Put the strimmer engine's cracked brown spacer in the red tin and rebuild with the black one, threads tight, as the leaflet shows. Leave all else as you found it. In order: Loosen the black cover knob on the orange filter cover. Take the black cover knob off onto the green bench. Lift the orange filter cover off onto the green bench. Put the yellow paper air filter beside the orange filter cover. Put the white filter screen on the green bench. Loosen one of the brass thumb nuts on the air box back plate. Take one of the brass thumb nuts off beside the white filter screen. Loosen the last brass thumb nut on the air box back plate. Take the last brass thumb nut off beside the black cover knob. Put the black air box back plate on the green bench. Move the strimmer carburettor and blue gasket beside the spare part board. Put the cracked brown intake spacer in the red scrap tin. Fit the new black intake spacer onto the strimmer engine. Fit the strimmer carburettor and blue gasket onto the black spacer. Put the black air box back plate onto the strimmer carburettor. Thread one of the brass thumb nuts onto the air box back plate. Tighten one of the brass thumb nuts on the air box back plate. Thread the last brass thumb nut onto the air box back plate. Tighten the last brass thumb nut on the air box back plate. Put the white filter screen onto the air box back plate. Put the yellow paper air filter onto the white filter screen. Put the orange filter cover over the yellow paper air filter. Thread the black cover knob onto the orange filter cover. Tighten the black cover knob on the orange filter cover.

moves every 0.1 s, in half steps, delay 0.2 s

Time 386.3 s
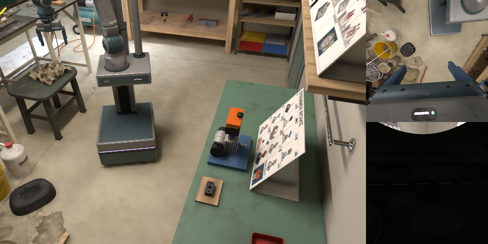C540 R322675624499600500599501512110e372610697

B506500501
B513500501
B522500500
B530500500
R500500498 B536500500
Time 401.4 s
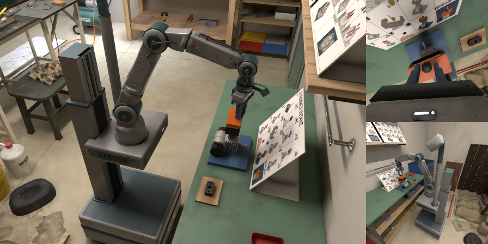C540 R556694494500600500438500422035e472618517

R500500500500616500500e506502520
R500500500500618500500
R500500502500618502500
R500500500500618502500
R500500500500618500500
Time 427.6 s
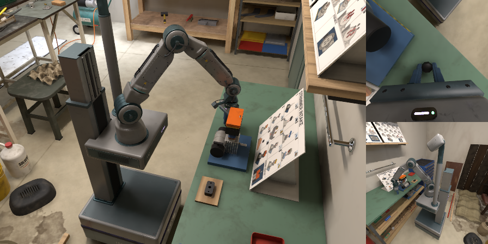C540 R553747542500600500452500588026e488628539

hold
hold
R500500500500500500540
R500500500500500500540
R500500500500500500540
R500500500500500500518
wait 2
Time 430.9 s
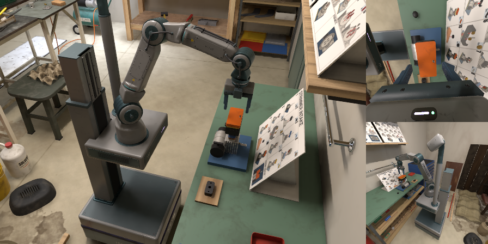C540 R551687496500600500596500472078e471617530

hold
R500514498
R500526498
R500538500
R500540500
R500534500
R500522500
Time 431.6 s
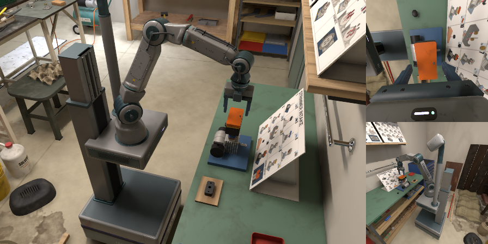C540 R551693495500600500596500473078e472618531

R500510500
hold
hold
hold
R500500500500500500475
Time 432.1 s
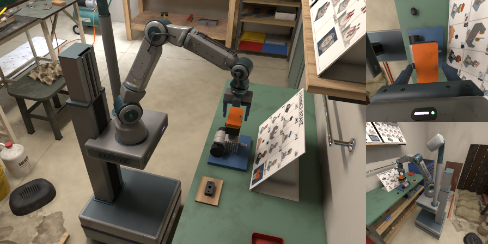C540 R551697495500600500596500473078e473618531

hold
hold
hold
R500496500500500500495
R500482500
R500464500
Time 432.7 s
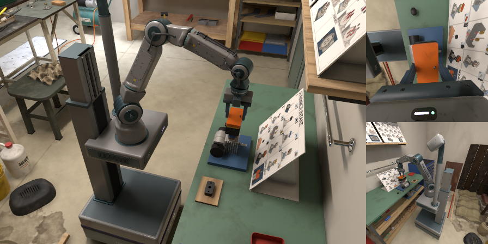C540 R551697495500600500596500473058e473618531

R500446504
R502440514
R505456550
R510478588
R516496612
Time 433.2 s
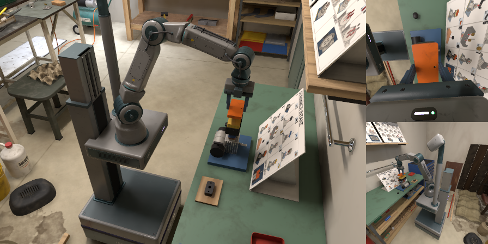C540 R552686498500600500596500472058e470617530

R516506618
R516518616e505508542
R516528616
R516540614500500502500
R514548610
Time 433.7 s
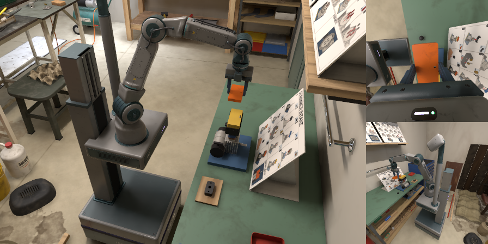C540 R556688531500600500596500473058e469618540

R514552608
R514552608
R514552608
R514552608
R514552608
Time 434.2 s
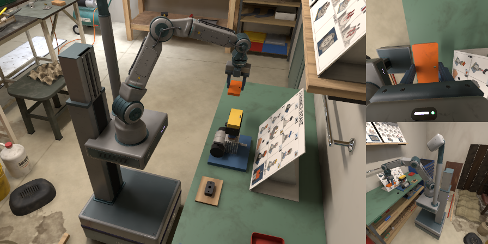C540 R560700557499600500596501472058e473622550

R514552608
R514552606
R514554606
R514560602
R512572592
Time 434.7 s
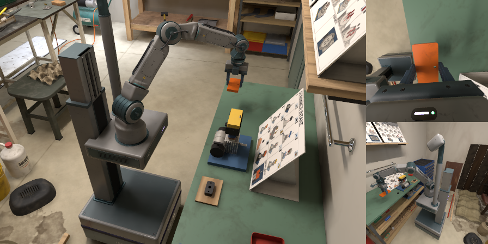C540 R564714586499600500596501473058e480633564

R509590562e523556544
R505602530e519548534
R502596508
R500578502
R500552500
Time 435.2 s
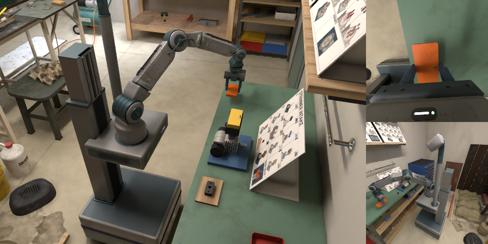C540 R566737603499600500596501473058e487647576

R500532498
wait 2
R500502500
hold
R500502500500500500520
hold
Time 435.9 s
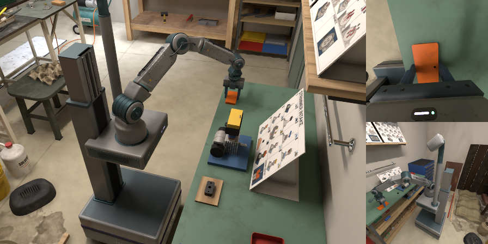C540 R566747603500600500596500473058e489652579

hold
hold
R500494498
R500476498
R500452498
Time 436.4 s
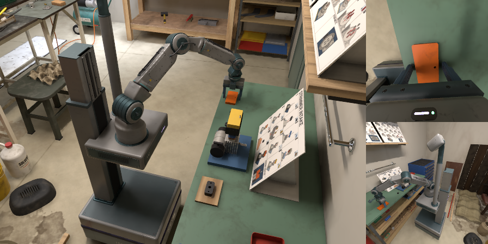C540 R566747603500600500596500473078e489652579

R498420498
R498396490
R495394458
R491410426
R486426402
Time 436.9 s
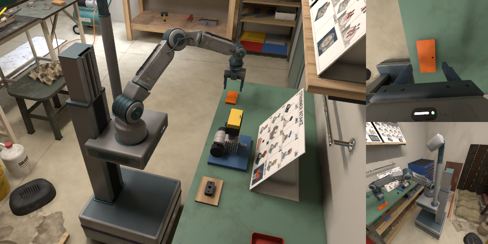C540 R566729601500600500596500473078e486646575

R486436392
R484442390
R484444390
R484442388
R486442390e475466452
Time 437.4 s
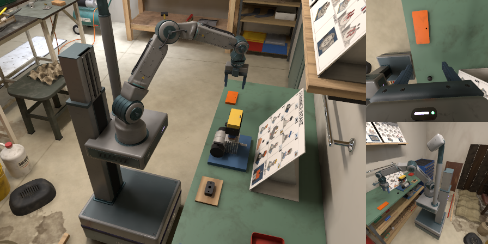C540 R562710574500600501596500473078e479630561

R486442390e477472456
R486442390
R486442388
R484446388
R484454388
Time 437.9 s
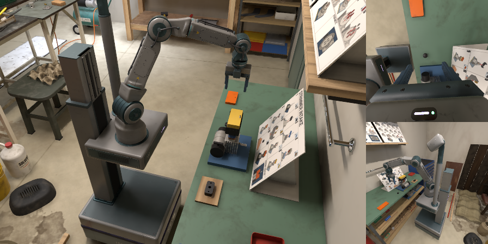C540 R558695545500600500596500473078e472621547

R484464382
R484476378
R484488380
R484502386
R486512398
